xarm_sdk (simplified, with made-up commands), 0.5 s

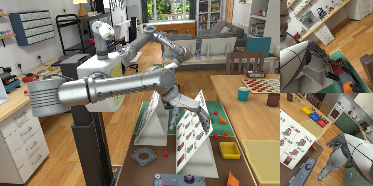R 496 -402 330, 0 0 -100, 100 8 0, 104, tips 9 -10 133, 25 112 135, 6 113 135, -11 113 131. L 391 396 216, -7 0 -100, 100 0 -7, 0, tips 17 -42 134, 26 -58 135, 6 -58 135, -11 -47 60. Base. Camera 459 -1068 769, -18 90 -40, 98 16 -8
right.set_servo_cartesian([496.0, -402.4, 329.7, -179.8, 0.0, 94.6])
right.set_gripper_position(850)
right.move_thumb(8.8, -10.0, 133.1)
right.move_index(24.9, 112.3, 134.9)
right.move_middle(6.5, 112.7, 135.3)
right.move_ring(-11.4, 113.1, 131.3)
left.set_servo_cartesian([390.8, 396.1, 216.1, -176.1, -0.2, 89.7])
left.set_gripper_position(0)
left.move_thumb(17.2, -42.5, 134.1)
left.move_index(25.8, -58.1, 135.3)
left.move_middle(6.4, -58.2, 134.5)
left.move_ring(-10.7, -47.1, 60.2)
base.move(0.0, 0.0, 0.0)

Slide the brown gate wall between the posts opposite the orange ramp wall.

right.set_servo_cartesian([495.9, -402.3, 329.7, -179.8, 0.0, 94.6])
right.move_middle(6.5, 112.7, 135.4)
left.set_servo_cartesian([389.3, 395.8, 199.5, -176.5, -0.6, 90.2])
left.set_gripper_position(3)
left.move_thumb(17.2, -54.5, 129.9)
left.move_index(23.9, -50.9, 133.1)
left.move_middle(6.4, -54.1, 132.0)
